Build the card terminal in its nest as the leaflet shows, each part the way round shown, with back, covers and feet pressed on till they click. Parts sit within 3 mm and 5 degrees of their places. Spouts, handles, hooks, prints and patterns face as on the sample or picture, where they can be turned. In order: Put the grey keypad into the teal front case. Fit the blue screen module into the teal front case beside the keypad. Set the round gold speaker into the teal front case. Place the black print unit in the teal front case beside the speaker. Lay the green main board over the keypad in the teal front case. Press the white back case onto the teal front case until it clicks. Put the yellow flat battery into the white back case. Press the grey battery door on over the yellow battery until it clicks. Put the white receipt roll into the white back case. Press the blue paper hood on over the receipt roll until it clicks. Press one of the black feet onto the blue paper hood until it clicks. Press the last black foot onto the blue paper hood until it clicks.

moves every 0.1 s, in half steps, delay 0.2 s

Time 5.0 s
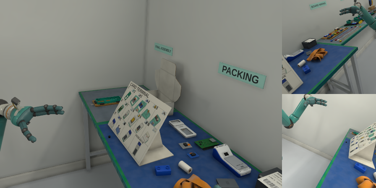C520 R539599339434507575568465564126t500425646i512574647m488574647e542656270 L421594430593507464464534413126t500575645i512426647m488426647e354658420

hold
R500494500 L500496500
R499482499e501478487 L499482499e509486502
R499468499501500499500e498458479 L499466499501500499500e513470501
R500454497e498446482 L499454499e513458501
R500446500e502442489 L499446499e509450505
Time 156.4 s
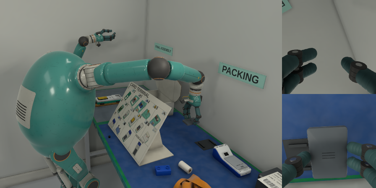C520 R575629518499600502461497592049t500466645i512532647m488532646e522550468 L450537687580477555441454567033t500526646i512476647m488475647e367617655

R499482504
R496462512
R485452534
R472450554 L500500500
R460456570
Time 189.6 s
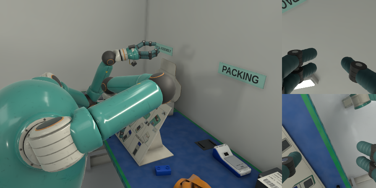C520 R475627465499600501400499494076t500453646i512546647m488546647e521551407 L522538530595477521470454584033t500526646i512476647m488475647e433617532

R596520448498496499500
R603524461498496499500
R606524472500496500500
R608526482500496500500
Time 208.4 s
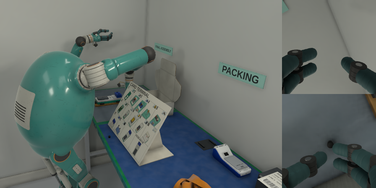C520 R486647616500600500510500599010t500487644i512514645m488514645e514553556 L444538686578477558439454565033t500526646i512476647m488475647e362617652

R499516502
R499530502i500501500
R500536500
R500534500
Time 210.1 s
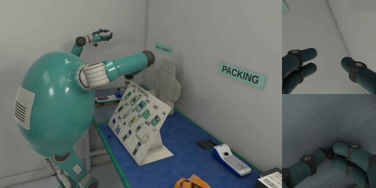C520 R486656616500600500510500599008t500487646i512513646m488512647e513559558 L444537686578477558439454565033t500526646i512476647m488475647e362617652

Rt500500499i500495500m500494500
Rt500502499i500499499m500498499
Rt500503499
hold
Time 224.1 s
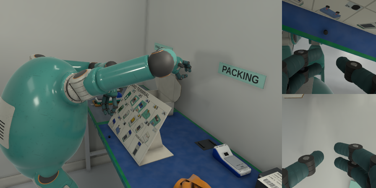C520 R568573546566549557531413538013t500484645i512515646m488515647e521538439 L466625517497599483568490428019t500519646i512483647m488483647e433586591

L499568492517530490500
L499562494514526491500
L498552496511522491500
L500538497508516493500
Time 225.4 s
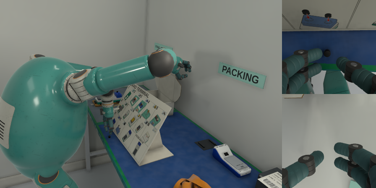C520 R568573546566549557531413538013t500484645i512515646m488515647e521538439 L466650515505600502541500409019t500519646i512483647m488483647e436591583

L500524500
L500518500
L500510500
hold
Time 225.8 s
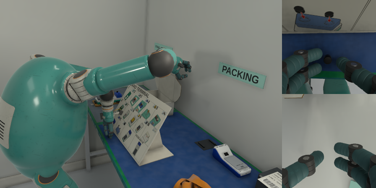C520 R568573546566549557531413538013t500484645i512515646m488515647e521538439 L466655515505600502541500409019t500519646i512483647m488483647e435594583

hold
Lt500495500i500505500m500506500
L498498499
Lt500495500i500506500
Lt500495500i500506500m500506500
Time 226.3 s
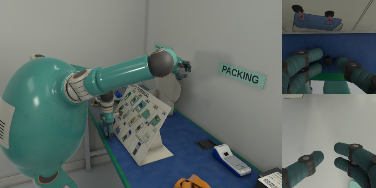C520 R568573546566549557531413538013t500484645i512515646m488515647e521538439 L466656515505600502541500409015t500516646i512485647m488485647e435595583

Lt500495500i500506500m500506500
Lt500495500i500506500m500506500
Lt500499499i500502499m500501499
Lt500499499m500501499
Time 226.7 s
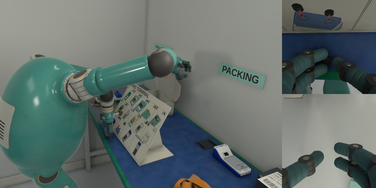C520 R568573546566549557531413538013t500484645i512515646m488515647e521538439 L466656515505600502541500409003t500511646i512491647m488491647e435595583

Lm500500499
L500496500
L500488500i500502499
L500480500
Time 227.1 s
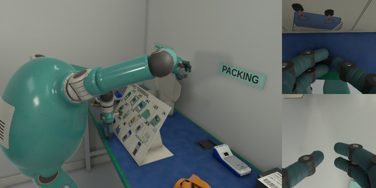C520 R568573546566549557531413538013t500484645i512515646m488515647e521538439 L466656515505600502541500409002t500511646i512491647m488492646e435595583

L499474502
L494456508500504500500
L489440519500510500500
L475434544500514503500e481470546
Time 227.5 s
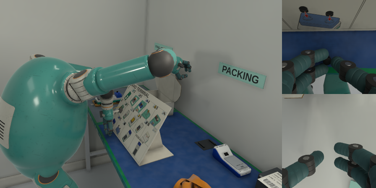C520 R568573546566549557531413538013t500484645i512515646m488515647e521538439 L466651515505600502540500409002t500511646i512491647m488492646e435593583

L464440570500516503500
L461456588499518502500
L465468596500518500500
L468478601502516501500
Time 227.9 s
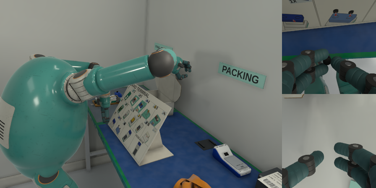C520 R568573546566549557531413538013t500484645i512515646m488515647e521538439 L460638526504600501530500405002t500511646i512491647m488492646e432586592

L474484603500516503500
L479488606500518503500
L485490605502518501500
L488494608502518501500
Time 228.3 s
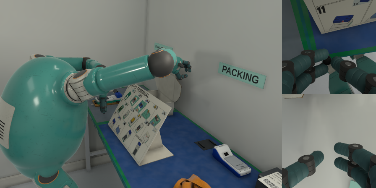C520 R568573546566549557531413538013t500484645i512515646m488515647e521538439 L453633548504600500518500402002t500511646i512491647m488492646e416582610

L492496606500518503500
L495498608500516503500
L501498607502516501500
L504498610502518501500
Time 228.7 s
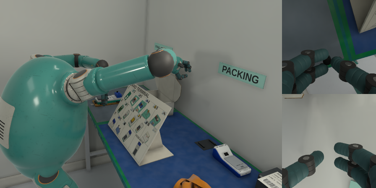C520 R568573546566549557531413538013t500484645i512515646m488515647e521538439 L451631571502600500505500400002t500511646i512491647m488492646e397579621

L507498609502518501500
L511500607502518501500
L515502605502518501500
L519504606502518501500
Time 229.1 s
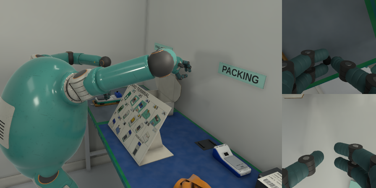C520 R568573546566549557531413538013t500484645i512515646m488515647e521538439 L452631595502600500492500400002t500511646i512491647m488492646e384576625

L525504605500518500500
L529506603500518500500
L536506600502518501500
L539510593503516500500
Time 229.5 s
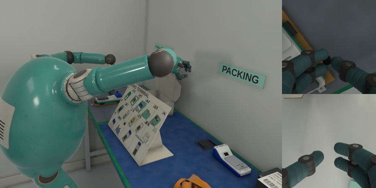C520 R568573546566549557531413538013t500484645i512515646m488515647e521538439 L456632617501600499479499402002t500511645i512491647m488492646e381576626

L540514581503516500500
L534520562502512501500
L528522540502510501500
L516516519
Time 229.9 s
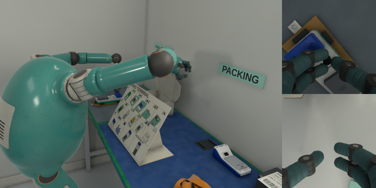C520 R568573546566549557531413538013t500484645i512515646m488515647e521538439 L464634637500600499468499405002t500511645i512491647m488492646e389576624

L505506506
hold
hold
L499504502
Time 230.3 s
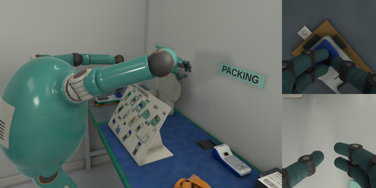C520 R568573546566549557531413538013t500484645i512515646m488515647e521538439 L467637640500600500465500406002t500511646i512491647m488492646e395578622

L499506502
L499506502
L500508500
L500508500
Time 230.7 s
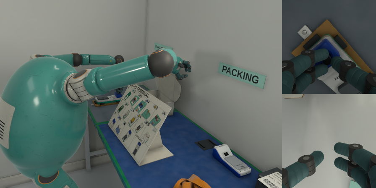C520 R568573546566549557531413538013t500484645i512515646m488515647e521538439 L466637641500600500465500406002t500511646i512491647m488492646e394578622

L500508500
hold
hold
hold
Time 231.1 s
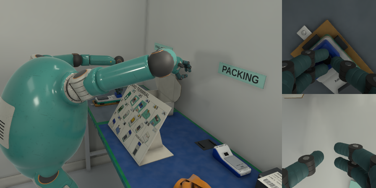C520 R568573546566549557531413538013t500484645i512515646m488515647e521538439 L466639641500600500465500406002t500511645i512492646m488492646e394579622

Lt500499500i500501500
Lt500501500i500500501
Lt500502500i500498500m500498500
Lt500503500i500497500m500497500
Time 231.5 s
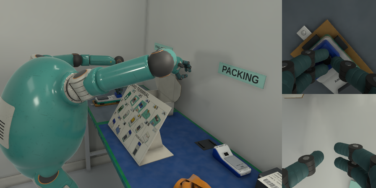C520 R568573546566549557531413538013t500484645i512515646m488515647e521538439 L466639641500600500465500406002t500511646i512491647m488492646e394579622

Lt500504500i500495500m500495500
hold
Li500497500m500496500
Li500498500
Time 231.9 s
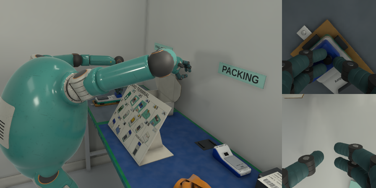C520 R568573546566549557531413538013t500484645i512515646m488515647e521538439 L466639641500600500465500406009t500515646i512488647m488489646e394579622

hold
Li500499500
L500492500
L500482500
L504480508504500498500
L511486523511500495500
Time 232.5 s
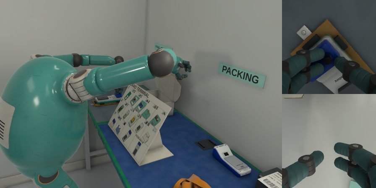C520 R568573546566549557531413538013t500484645i512515646m488515647e521538439 L466638641500600500465500406013t500516646i512485647m488486646e394579622

L511492525512500494500
hold
L500500503
hold
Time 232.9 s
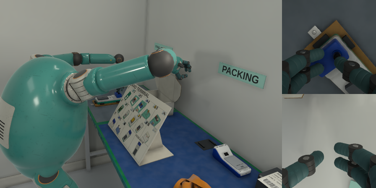C520 R568573546566549557531413538013t500484645i512515646m488515647e521538439 L468635644502600506465506406013t500516646i512485647m488486646e394577622

hold
L500506500
L500510500
L500512500
L500510500
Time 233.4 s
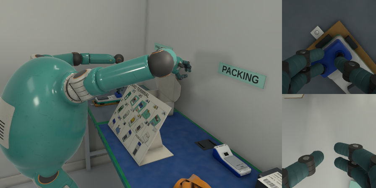C520 R568573546566549557531413538013t500484645i512515646m488515647e521538439 L468636645503600506465507406014t500516646i512485647m488486646e394577622

L500512500
L500514500
L500514503
L500514503t500502501
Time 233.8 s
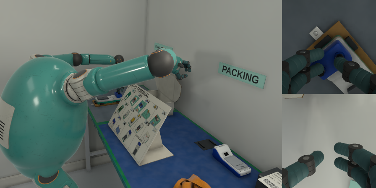C520 R568573546566549557531413538013t500484645i512515646m488515647e521538439 L468637645503600506465507407013t500515645i512485647m488486646e394577622

hold
hold
L500506503t500507502i500495500m500495501
L500496503t500518501i500487500m500487500
L500482503t500526501i500483500m500482500
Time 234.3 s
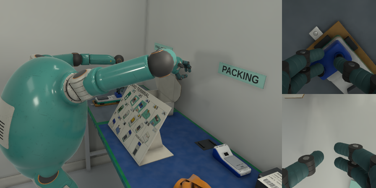C520 R568573546566549557531413538013t500484645i512515646m488515647e521538439 L468637645503600506465506407013t500515645i512485647m488485646e394578622

L500466500503500500500t500525500i500486500
L498452499509500491500t500507500
L497448498516500485500t500497500
L494438495521498478500t500494500
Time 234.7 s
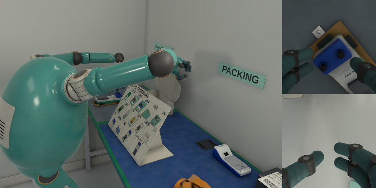C520 R568573546566549557531413538013t500484645i512515646m488515647e521538439 L468632645503600508465508407054t500540646i512469647m488469647e394576623

L490432490524500473500
L480440480524500473500
L471456472522500477500t500499500
L468476469516500482500
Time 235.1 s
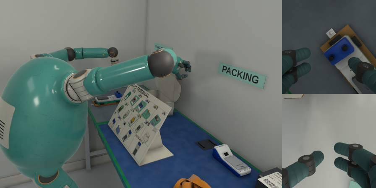C520 R568573546566549557531413538013t500484645i512515646m488515647e521538439 L467618644520595524469530410051t500535646i512467647m488467647e383570626

L473492473512500487500
L485498484508500493500
hold
L500500500
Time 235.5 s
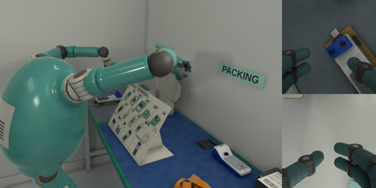C520 R568573546566549557531413538013t500484645i512515646m488515647e521538439 L461614638532588535474544414051t500534646i512467647m488467647e369567627

hold
hold
hold
hold
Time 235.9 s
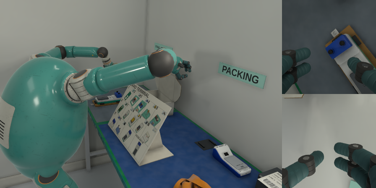C520 R568573546566549557531413538013t500484645i512515646m488515647e521538439 L461613638532588536474544414051t500534646i512467647m488467647e368567627

hold
hold
hold
hold
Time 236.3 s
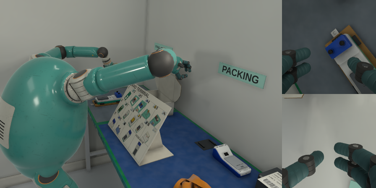C520 R568573546566549557531413538013t500484645i512515646m488515647e521538439 L461614638532588535474544414051t500534646i512467647m488467647e368567627

hold
hold
hold
hold
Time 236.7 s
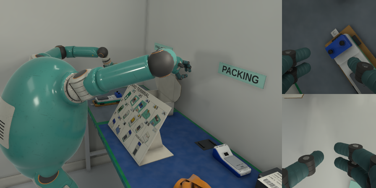C520 R568573546566549557531413538013t500484645i512515646m488515647e521538439 L461614638532588535474544414051t500534646i512467647m488467647e368567627

done
